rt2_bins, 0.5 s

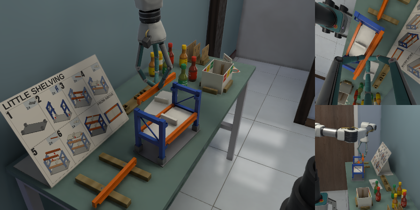R 528 -53 208, -6 -5 -100, 99 -13 -6, 6, tips 0 -14 199, 5 5 198, -5 5 198. Base. Camera 125 614 636, 43 -72 -55, -86 -51 0

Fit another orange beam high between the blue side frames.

0 128 129 117 131 126 129 254 128 128 128 128 128 128 128 128 128 128 128 128
